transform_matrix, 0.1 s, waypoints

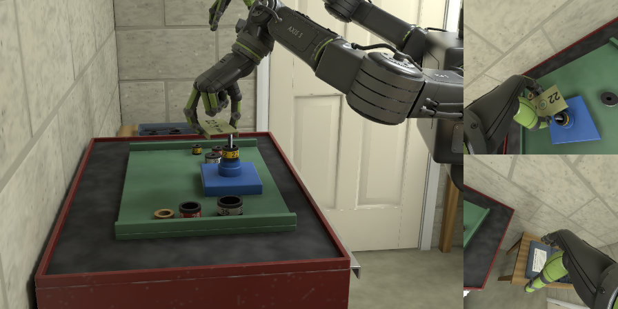R 564 -175 272, 0 0 -100, 100 0 0, 96, tips 15 -12 123, 21 106 124, 4 106 125, -13 107 122, -28 104 102. L 529 285 139, -1 0 -100, -88 -47 1, 50, tips 15 -13 124, 24 -78 126, 7 -78 125, -10 -42 56, -22 -41 51. Base. Camera 324 1300 431, 16 -93 -32, -99 -17 0
right matrix: 0.000 1.000 -0.002 0.564 1.000 0.000 -0.001 -0.175 -0.001 -0.002 -1.000 0.272; gripper: 0.096; thumb: 0.015 -0.012 0.123; index: 0.021 0.106 0.124; middle: 0.004 0.106 0.125; ring: -0.013 0.107 0.122; little: -0.028 0.104 0.102
left matrix: 0.474 -0.880 -0.008 0.529 -0.880 -0.474 -0.004 0.285 0.000 0.009 -1.000 0.139; gripper: 0.050; thumb: 0.015 -0.013 0.124; index: 0.024 -0.078 0.126; middle: 0.007 -0.078 0.125; ring: -0.010 -0.042 0.056; little: -0.022 -0.041 0.051
base: 0.000 0.000 0.000

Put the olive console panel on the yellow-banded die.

right matrix: 0.000 1.000 0.000 0.563 1.000 0.000 0.000 -0.175 0.000 0.000 -1.000 0.272
left matrix: 0.474 -0.881 -0.008 0.516 -0.881 -0.474 -0.004 0.271 0.000 0.009 -1.000 0.136; gripper: 0.036; thumb: 0.017 -0.040 0.119; index: 0.022 -0.064 0.124; middle: 0.006 -0.066 0.122; ring: -0.009 -0.041 0.057; little: -0.021 -0.041 0.051
